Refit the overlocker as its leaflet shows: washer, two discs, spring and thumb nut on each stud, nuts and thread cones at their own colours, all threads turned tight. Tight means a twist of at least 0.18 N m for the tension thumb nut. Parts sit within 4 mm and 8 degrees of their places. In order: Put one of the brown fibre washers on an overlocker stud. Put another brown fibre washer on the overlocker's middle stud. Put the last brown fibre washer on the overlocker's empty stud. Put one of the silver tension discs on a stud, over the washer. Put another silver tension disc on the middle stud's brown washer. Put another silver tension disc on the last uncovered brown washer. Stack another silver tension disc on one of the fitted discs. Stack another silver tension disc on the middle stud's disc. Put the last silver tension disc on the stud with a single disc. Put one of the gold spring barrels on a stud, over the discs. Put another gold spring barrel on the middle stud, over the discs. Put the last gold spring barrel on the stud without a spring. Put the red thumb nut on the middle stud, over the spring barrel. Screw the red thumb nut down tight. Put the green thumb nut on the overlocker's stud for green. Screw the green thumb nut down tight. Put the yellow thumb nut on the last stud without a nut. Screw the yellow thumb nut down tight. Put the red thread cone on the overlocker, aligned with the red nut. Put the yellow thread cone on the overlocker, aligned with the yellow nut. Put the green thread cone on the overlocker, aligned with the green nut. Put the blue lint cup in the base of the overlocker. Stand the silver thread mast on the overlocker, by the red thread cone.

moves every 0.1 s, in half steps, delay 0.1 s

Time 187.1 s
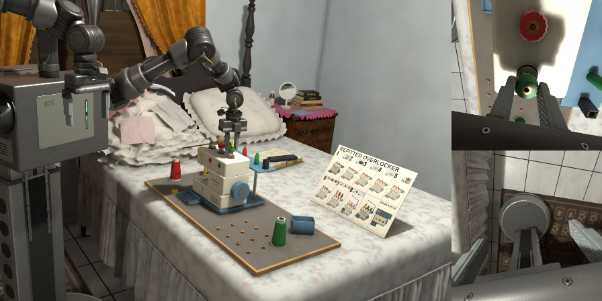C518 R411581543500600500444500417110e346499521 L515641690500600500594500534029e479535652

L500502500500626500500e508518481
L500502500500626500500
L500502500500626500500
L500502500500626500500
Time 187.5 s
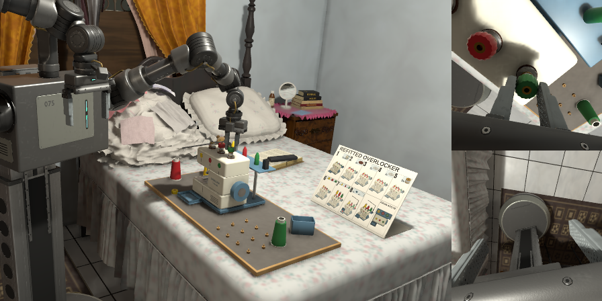C518 R411581543500600500444500417110e346499521 L515641690500600499587500451029e481539648

L500502500500624500500
L500502500498626499500e507520486
L500504500498626499500
L500504500498626499500
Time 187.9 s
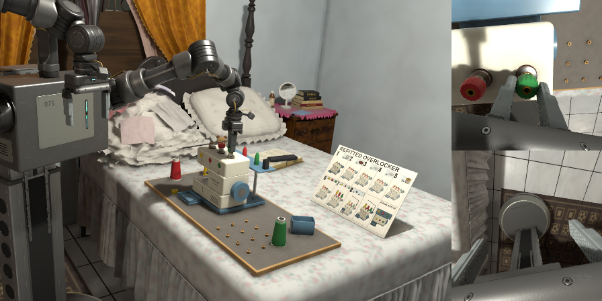C518 R411581543500600500444500417110e346499521 L515641690499600500518500402029e483545644

L500504500498626499500
L500504500498626499500e505518489
L499504502500626500500
L499504502500626500500e502506497
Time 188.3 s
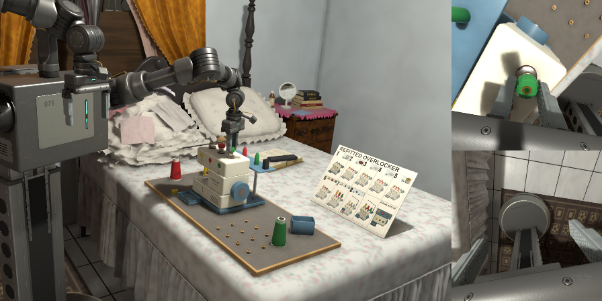C518 R411581543500600500444500417110e346499521 L515641690499600500436500423029e485550641

L499504502500624500500e500500500
L500504500498624499500
L500504500500626500500e499498502
L500504500500626500500
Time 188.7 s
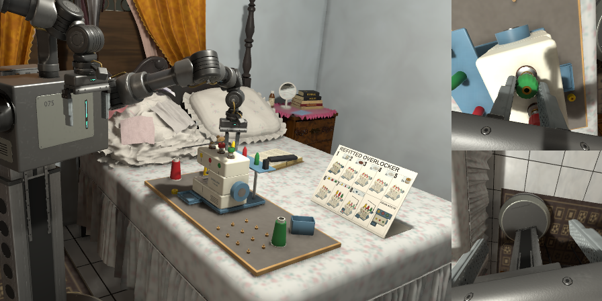C518 R411581543500600500444500417110e346499521 L515641690500600501400500500029e485552640

L502504501500624500500e498492503
L502504501500624500500e499496502
L502504501500626500500
L502504501500628500500e501504498
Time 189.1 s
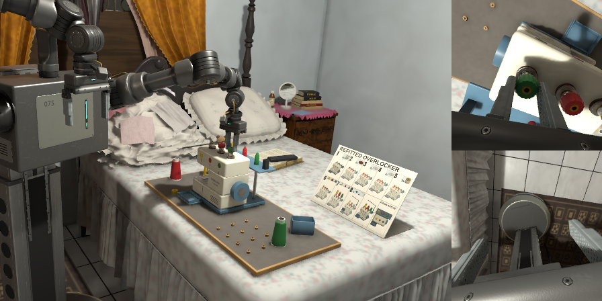C518 R410581543500600500444500417110e346499521 L515641690500600501444500583029e486553639

L502504501500600500500e498490503
L502504501500552500500
hold
L502504501500502500500
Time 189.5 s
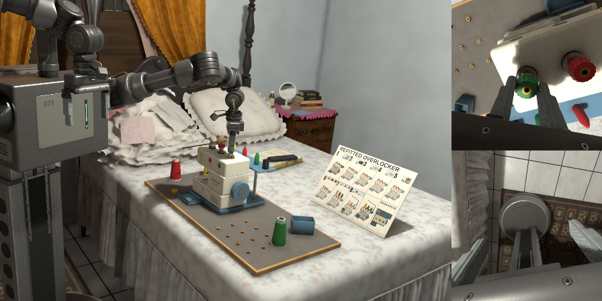C518 R411581543500600500444500417110e346499521 L515641690500600501497499600029e486552640

hold
hold
L502504501500500500512
hold
hold
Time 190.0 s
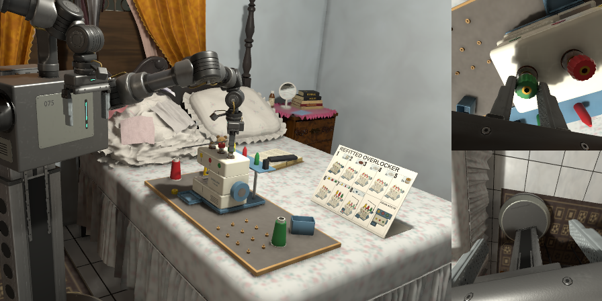C518 R411581543500600500444500417110e346499521 L515641690500600501498499600029e486553640

hold
L498502499500490500500
L498500499500452500500
L498500499500410500500
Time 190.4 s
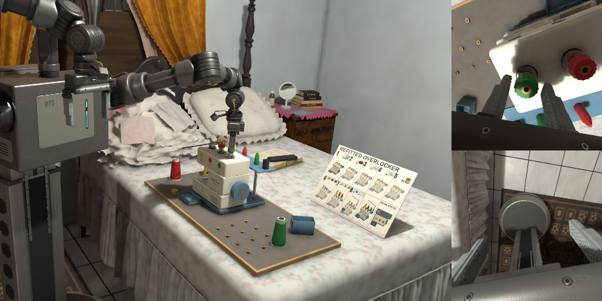C518 R411581543500600500444500417110e346499521 L515642690500600501496499600041e486553640

L500502500500384500500e491472513
L499502502500380500500
L499502502500380500500
L500502500500380500500e489468516
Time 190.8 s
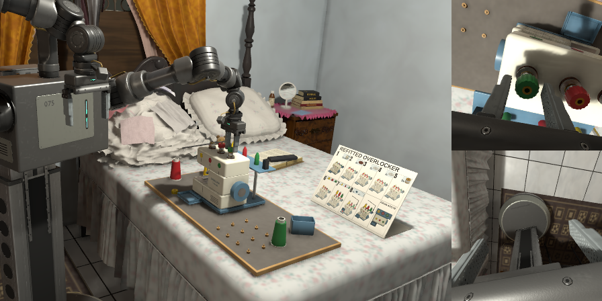C518 R411581543500600500444500417110e346499521 L515642690500600500425500566041e484547642

L500500500500380500500
L498500499500380500500
L498502499500378500500e488470518
L500502500500378500500
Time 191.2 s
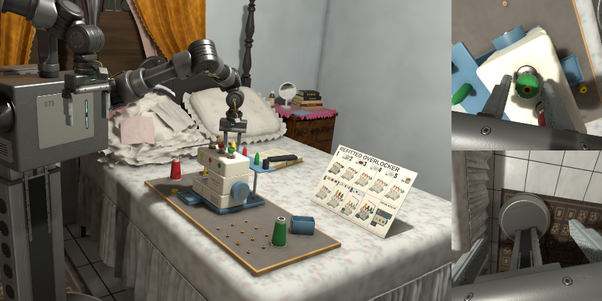C518 R411581543500600500444500417110e346499521 L515641690500600500401500488041e482542646

L500502500500380500500
L500502500502380501500e488472521
L500502500502380501500
L500500500500380500500
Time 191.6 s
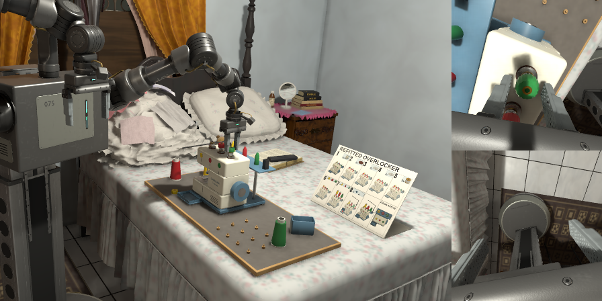C518 R411581543500600500444500417110e346499521 L515642690499600500443500418041e480537650

L500502500500380500500
L500502500500380500500e485474526
L500502500500378500500
L500500500500380500500
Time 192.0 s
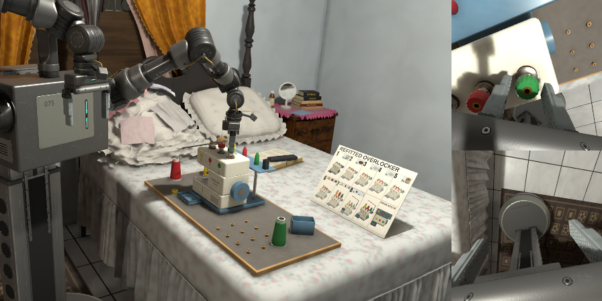C518 R411581543500600500444500417110e346499521 L515642690499600499513500401041e478534654

L498500499502380501500
L498502499502380501500e485476529
L500502500500378500500
L500502500500378500500
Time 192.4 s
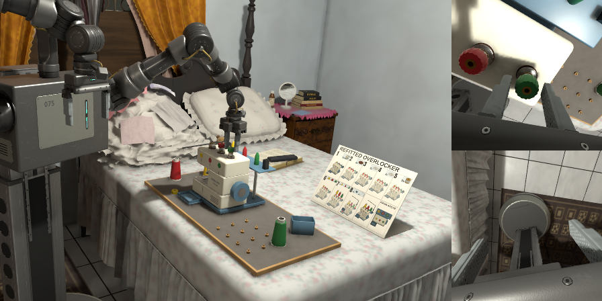C518 R411581543500600500444500417110e346499521 L515642690500600500582500443041e476530659

L500502500500378500500
L500502500500380500500
L500502500500378500500e492492512
L500502500500378500500
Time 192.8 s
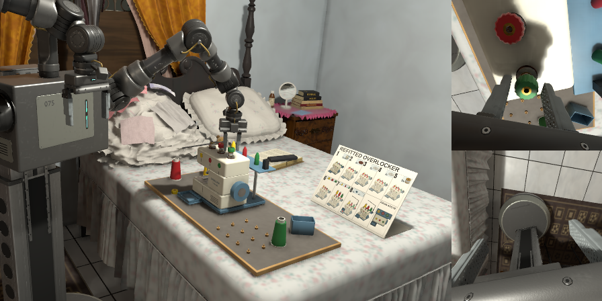C518 R411581543500600500444500417110e346499521 L515642690501600500594499533041e474527666

L500502500500380500500e497496501
L500502500499388502481
L500502500499428502500
L500502500500470500500
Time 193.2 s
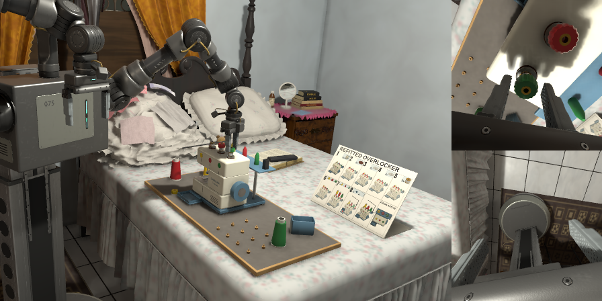C518 R411581543500600500444500417110e346499521 L515642690501600500549500587041e473527667

hold
L500502500500508500500
L500502500500548500500
L500502500500594500500
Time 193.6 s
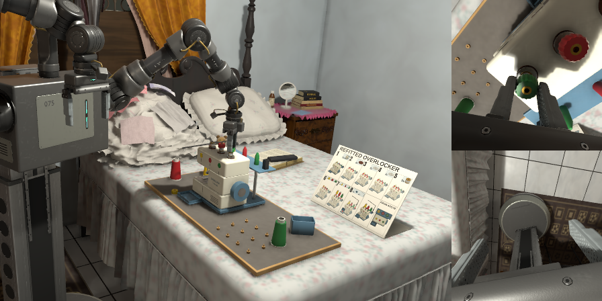C518 R411581543500600500444500417110e346499521 L515642690500600500538500592029e473526668

L500502500501620498490
L500502500501624498500
L500502500501624498500
L500502500501628498500e508512471
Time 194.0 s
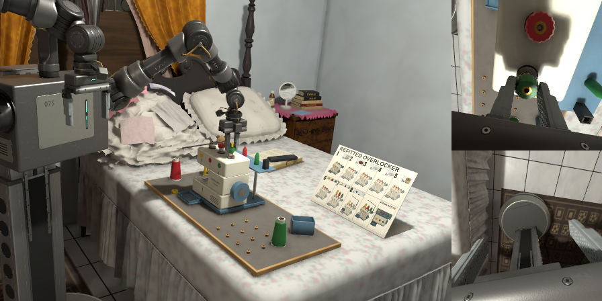C518 R411581543500600500444500417110e346499521 L515642690500600499594500534029e476530660

L500502500501626498500
L500502500501626498500
L500502500498626499500
L502502501498626499500
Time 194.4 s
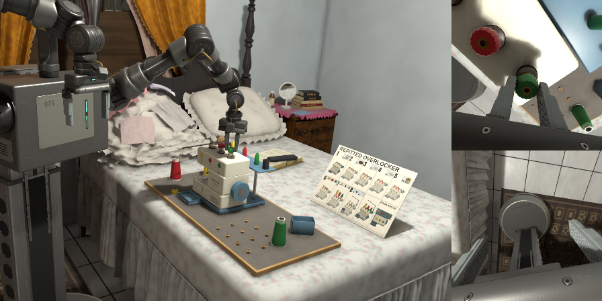C518 R411581543500600500444500417110e346499521 L515642690500600500591500459029e478532655

L502502501499626497500
L502502501499626497500e507516478
L502502501498626499500
L500502500498626499500
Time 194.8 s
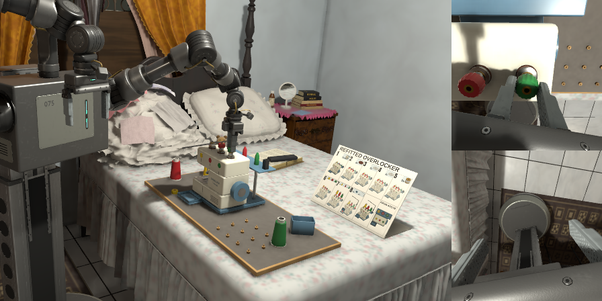C518 R411581543500600500444500417110e346499521 L515642690499600500527500404029e480537650

L500502500498626499500
L500502500498624499500e507518483
L500502500498626499500
L500502500498624499500
